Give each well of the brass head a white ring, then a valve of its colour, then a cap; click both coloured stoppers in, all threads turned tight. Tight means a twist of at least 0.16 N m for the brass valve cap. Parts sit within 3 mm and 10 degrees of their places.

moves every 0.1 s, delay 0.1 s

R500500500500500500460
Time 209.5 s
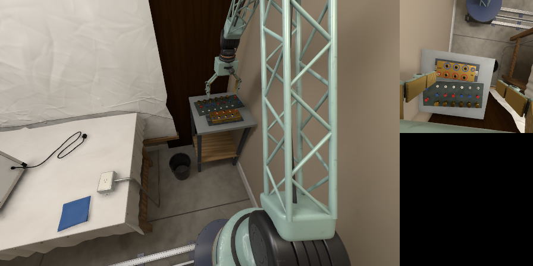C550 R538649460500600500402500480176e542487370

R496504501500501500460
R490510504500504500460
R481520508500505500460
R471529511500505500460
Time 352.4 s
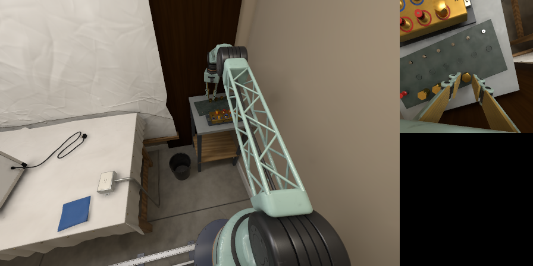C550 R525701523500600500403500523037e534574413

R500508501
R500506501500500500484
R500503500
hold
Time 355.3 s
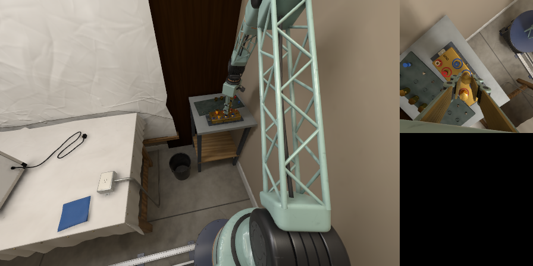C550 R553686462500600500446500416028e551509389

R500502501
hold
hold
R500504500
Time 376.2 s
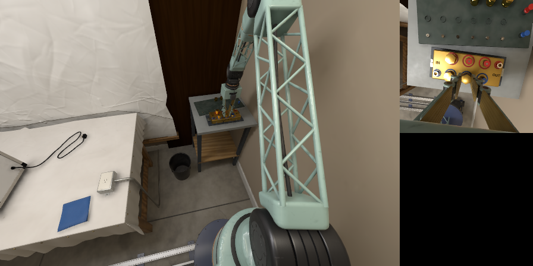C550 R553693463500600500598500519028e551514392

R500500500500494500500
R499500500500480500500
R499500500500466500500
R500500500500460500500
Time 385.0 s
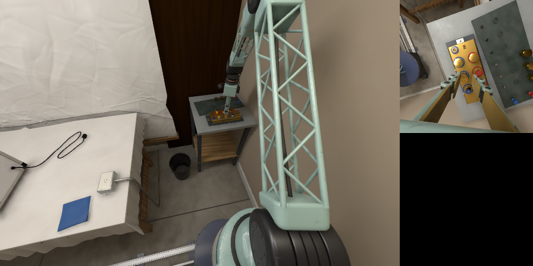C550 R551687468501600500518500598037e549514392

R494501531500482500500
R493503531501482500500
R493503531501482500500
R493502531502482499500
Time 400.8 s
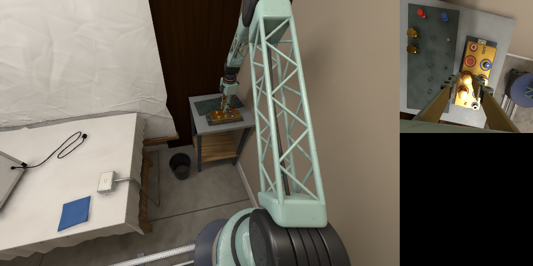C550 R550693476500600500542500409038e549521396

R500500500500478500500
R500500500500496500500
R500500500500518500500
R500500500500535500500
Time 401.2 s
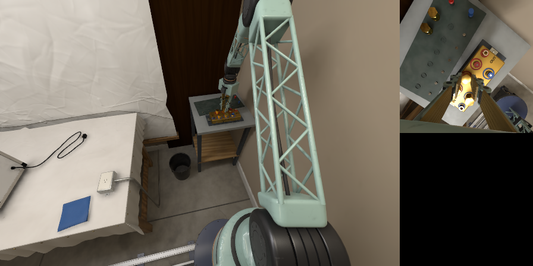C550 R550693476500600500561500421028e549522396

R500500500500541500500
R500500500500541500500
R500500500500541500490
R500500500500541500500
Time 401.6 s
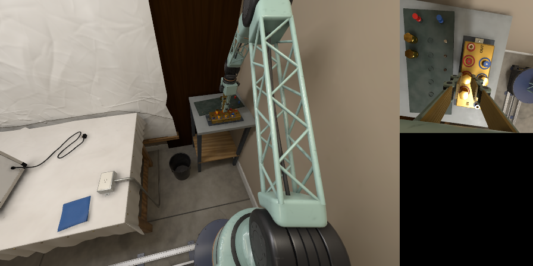C550 R550693476500600500505500400028e549521396

R500500500500541500500
R500500500500541500500
R500500500500540500500
R500500500500541500500
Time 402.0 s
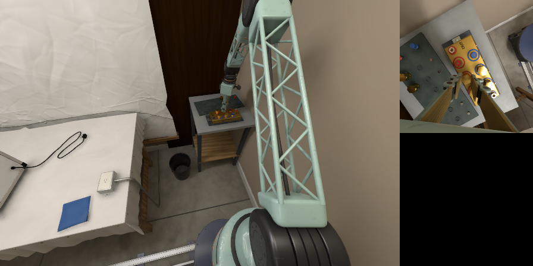C550 R550693476500600500446500416028e549521396

R500500500500541500500
R500500500500541500500
R500500500500540500500
R500500500500540500500
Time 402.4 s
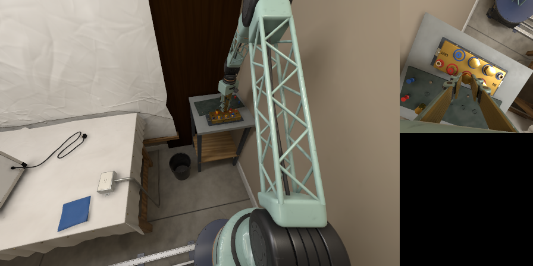C550 R550693476500600500407500463028e549521396

R500500500500541500500
R500500500500541501500
R500500500500541501500
R500500500500541500500
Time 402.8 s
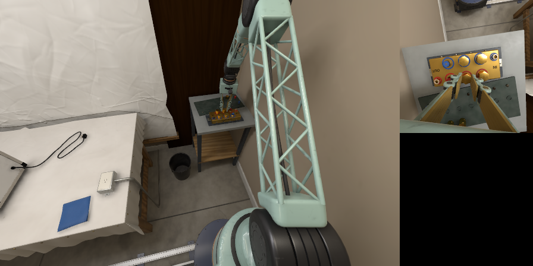C550 R550693476500600500403500524028e549522396

R500500500500541501500
R500500500500540501500
R500500500500540500500
R500500500500541500500
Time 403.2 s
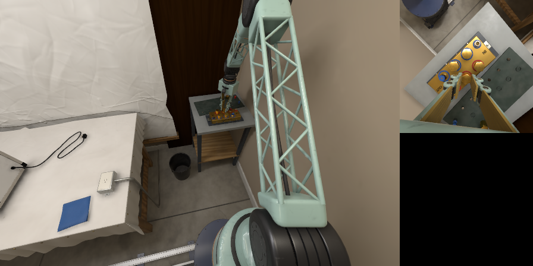C550 R550693476500600500434500575028e549522396

R500500500500541501500
R500500500500541500500
R500500500500540500500
R500500500501540501500
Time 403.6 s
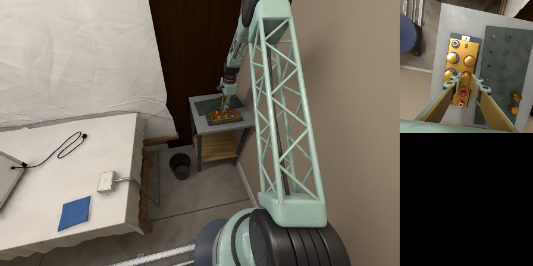C550 R550693476500600500491500600028e549522396

R500500500500541500500
R500500500500541500500
R500500500501541500500
R500500500500541500500
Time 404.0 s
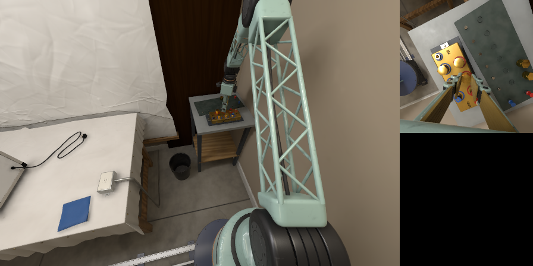C550 R550693476500600500550500587028e549522396

R500500500500540500500
R500500500501540500500
R500500500500541500500
R500500500500533500500
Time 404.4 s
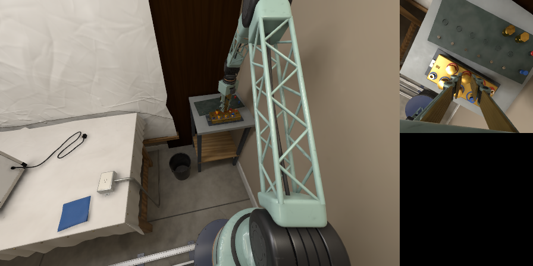C550 R550693476500600500591500542028e549522396

R500500500501517500500
hold
hold
R500500500500498500510
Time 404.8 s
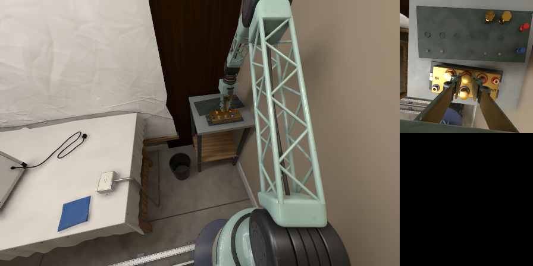C550 R550693476500600500598500520028e549522396

R500500500500494500500
R500500500501480500500
R500500500501467500500
R500500500500461500500
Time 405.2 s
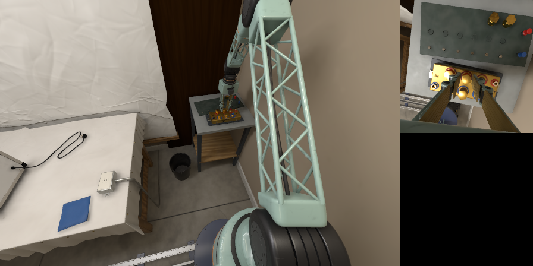C550 R550693476500600500592500540038e549521396

R500500501500460500500
R500500501500459500500
R500500500500459500500
R500500500500460500500
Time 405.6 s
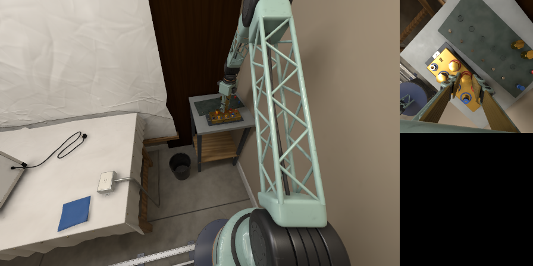C550 R550693477500600500552500585038e549522396

R500500500500460500500
R500499500500460500500
R500500500500460500500
R500500500500460500500
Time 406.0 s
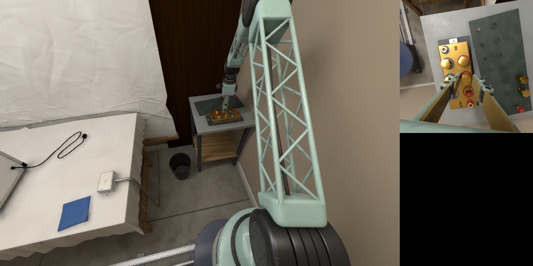C550 R550693477500600500494500600038e549522396

R500500500500460500500
R500500500500460500500
R500500499500459500500
R500500499500459500500
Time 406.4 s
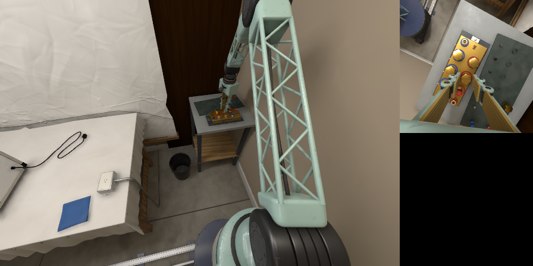C550 R550693477500600500438500578038e549522396

R500500500500460500500
R500500501500460500500
R500500500500460500500
R500500499501460500500
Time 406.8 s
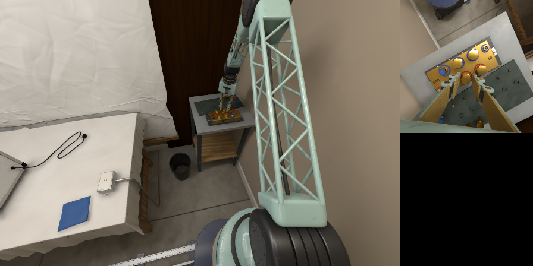C550 R550693477500600500404500528038e549522396

R500500500501460500500
R500500500500460499500
R500500501500460499500
R500500500500460500500
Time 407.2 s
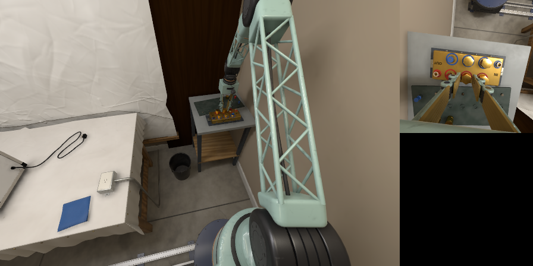C550 R550693476500600500405500468038e549522396

R501500500500460500500
R500500500500460500500
R500500500500460500500
R500500500500460500500
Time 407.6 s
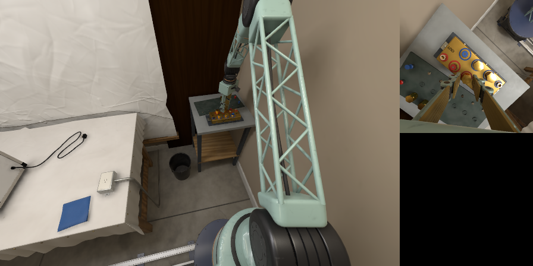C550 R550693476500600500441500419038e549522396

R500500500500460500500
R500500500500460500500
R500500500500460500500
R500500500500460500500
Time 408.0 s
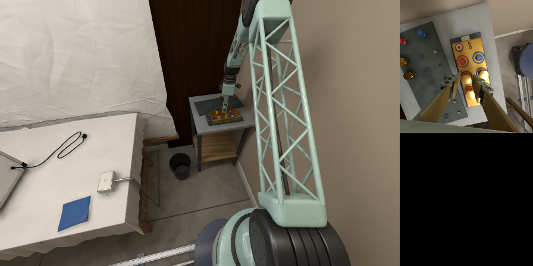C550 R550693476500600500498500400038e549522396

R500500500500460500500
R500500500500460500500
R500500500500464500484
R500500500500478500500
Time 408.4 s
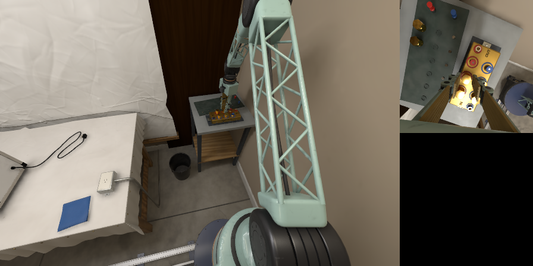C550 R550693476500600500555500417038e549522396

R500500500500497500500
R500500500500519500500
R500500500500534500500
R500500500500540500500
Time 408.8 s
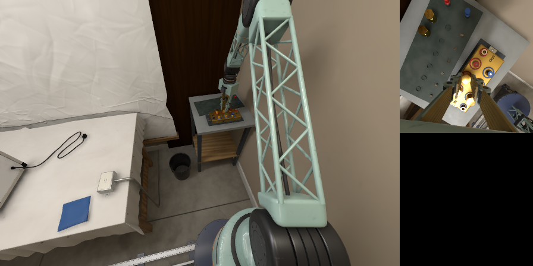C550 R550693476500600500550500413028e549522396

R500500500500541500490
R500500500500541500500
R500500500500541500500
R500500500500541500500
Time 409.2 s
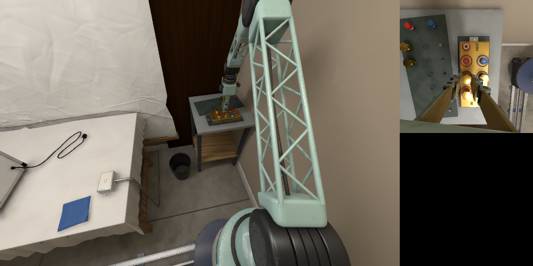C550 R550693476500600500490500401028e549522396

R500500500500541500500
R500500500500541500500
R500500500500541500500
R500500500500541500500
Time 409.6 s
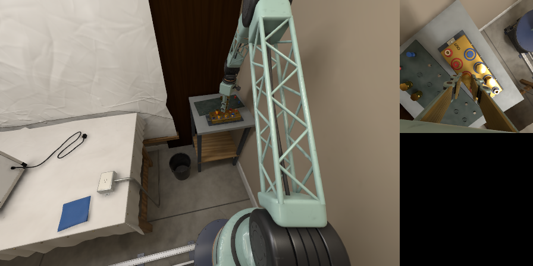C550 R550693476500600500434500425028e549522396

R500500500500540500500
R500500500500540500500
R500500500500541500500
R500500500500541500500
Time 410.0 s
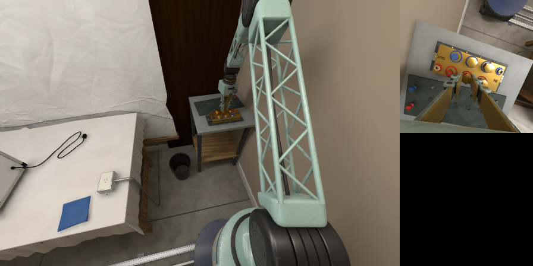C550 R550693476500600500403500477028e549522396

R500500500500540500500
R500500500500541500500
R500500500500541500500
R500500500500541500500
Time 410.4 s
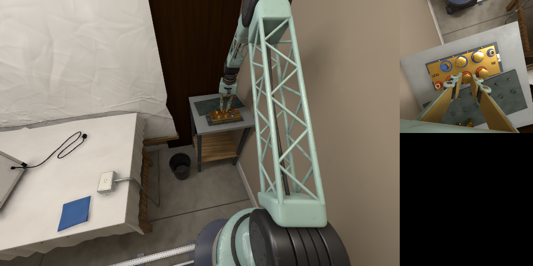C550 R550693476500600500408500538028e549522396

R500500500500541500500
R500500500500540500500
R500500500500540500500
R500500500500541500500
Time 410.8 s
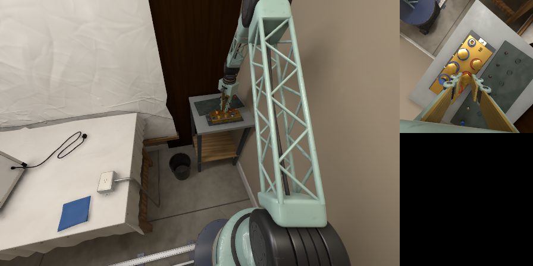C550 R550693476500600500447500585028e549522396

R500500500500541500500
R500500500500540500500
R500500500500540500500
R500500500500541500500
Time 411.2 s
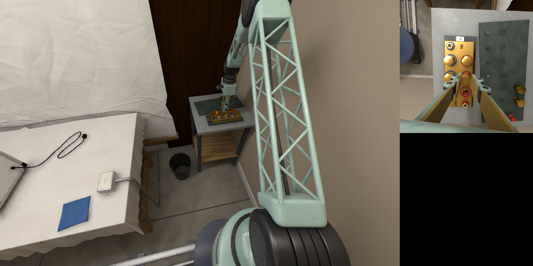C550 R550693476500600500506500600028e549522396

R500500500500541500500
R500500500500541500500
R500500500500541500500
R500500500500541500500
